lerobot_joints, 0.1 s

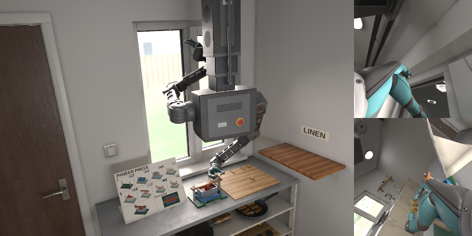R joints 35 19 -100 68 137 -83 -37, 101 -17 143, -98 -19 2, -19 98 -4, 22, tips 16 21 107, 17 71 108, 7 45 63, -11 43 56. L joints 99 -3 -60 102 -60 -115 55, 409 36 978, 85 51 11, 35 -40 -85, 96, tips 15 12 123, 21 -106 124, 4 -106 125, -13 -107 122. Torso joints 598. Base. Camera -1219 576 982, 93 -23 -28, -26 -96 -7
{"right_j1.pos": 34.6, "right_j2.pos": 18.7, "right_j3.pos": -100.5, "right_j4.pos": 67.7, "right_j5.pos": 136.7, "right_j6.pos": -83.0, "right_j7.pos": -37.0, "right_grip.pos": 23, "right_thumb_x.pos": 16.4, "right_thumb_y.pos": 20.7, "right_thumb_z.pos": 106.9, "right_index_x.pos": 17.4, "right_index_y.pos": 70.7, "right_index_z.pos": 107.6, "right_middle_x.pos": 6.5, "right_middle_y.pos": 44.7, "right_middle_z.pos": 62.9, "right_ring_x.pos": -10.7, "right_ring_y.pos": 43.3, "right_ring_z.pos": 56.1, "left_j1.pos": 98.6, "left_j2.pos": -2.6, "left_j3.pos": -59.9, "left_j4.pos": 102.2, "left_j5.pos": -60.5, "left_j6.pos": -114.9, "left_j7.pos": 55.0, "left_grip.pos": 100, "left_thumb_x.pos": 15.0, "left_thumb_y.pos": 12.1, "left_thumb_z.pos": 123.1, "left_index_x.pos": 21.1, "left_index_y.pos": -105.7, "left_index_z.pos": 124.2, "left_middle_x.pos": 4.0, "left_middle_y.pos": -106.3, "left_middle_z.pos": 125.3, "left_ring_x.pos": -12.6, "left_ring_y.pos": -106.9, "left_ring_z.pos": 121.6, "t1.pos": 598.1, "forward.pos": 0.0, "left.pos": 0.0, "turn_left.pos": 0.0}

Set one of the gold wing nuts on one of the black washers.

{"right_j1.pos": 34.5, "right_j2.pos": 18.9, "right_j3.pos": -100.4, "right_j4.pos": 67.6, "right_j5.pos": 136.7, "right_j6.pos": -83.2, "right_j7.pos": -37.2, "right_grip.pos": 5, "right_thumb_x.pos": 15.4, "right_thumb_y.pos": 28.0, "right_thumb_z.pos": 104.5, "right_index_x.pos": 18.3, "right_index_y.pos": 61.6, "right_index_z.pos": 103.9, "right_middle_x.pos": 6.6, "right_middle_y.pos": 44.8, "right_middle_z.pos": 62.9, "right_ring_x.pos": -10.8, "right_ring_y.pos": 43.3, "right_ring_z.pos": 56.1, "left_j1.pos": 98.6, "left_j2.pos": -2.6, "left_j3.pos": -59.8, "left_j4.pos": 102.1, "left_j5.pos": -60.4, "left_j6.pos": -114.9, "left_j7.pos": 55.0, "left_grip.pos": 100, "left_thumb_x.pos": 15.0, "left_thumb_y.pos": 12.1, "left_thumb_z.pos": 123.1, "left_index_x.pos": 21.1, "left_index_y.pos": -105.7, "left_index_z.pos": 124.2, "left_middle_x.pos": 4.0, "left_middle_y.pos": -106.3, "left_middle_z.pos": 125.3, "left_ring_x.pos": -12.6, "left_ring_y.pos": -106.9, "left_ring_z.pos": 121.6, "t1.pos": 598.0, "forward.pos": 0.0, "left.pos": 0.2, "turn_left.pos": 0.0}
